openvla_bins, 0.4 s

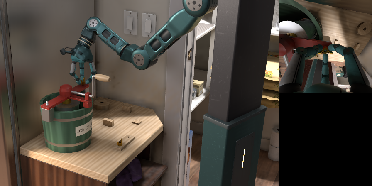R -246 -55 1905, -2 92 38, 75 -24 62, 22, tips 0 -18 152, 16 9 152, -18 11 151. Base. Camera 941, 2 -92 -39

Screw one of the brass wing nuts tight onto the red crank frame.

129 125 128 128 128 128 83 128 121 128 135 132 128 124 130 129 128 128 128
